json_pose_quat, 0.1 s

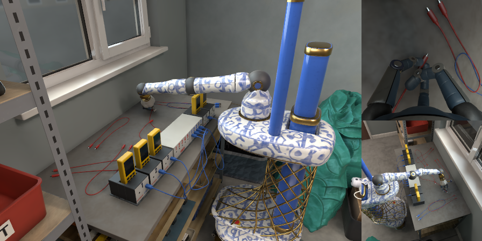R 766 -103 774, 21 -57 -79, -83 -53 16, 11, tips 0 -4 142, -18 -11 96, -6 14 146. Base. Camera -154 1176 1501, 42 -78 -47, -89 -46 -4
{"arm": {"position": [0.766, -0.103, 0.774], "rotation": [0.215, 0.842, -0.433, 0.238], "gripper": 0.011, "thumb": [0.000, -0.004, 0.142], "index": [-0.018, -0.011, 0.096], "middle": [-0.006, 0.014, 0.146]}, "base": [0.000, 0.000, 0.000]}

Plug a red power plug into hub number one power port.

{"arm": {"position": [0.767, -0.103, 0.774], "thumb": [0.000, 0.009, 0.132], "index": [-0.018, -0.011, 0.095], "middle": [0.004, -0.009, 0.136]}}
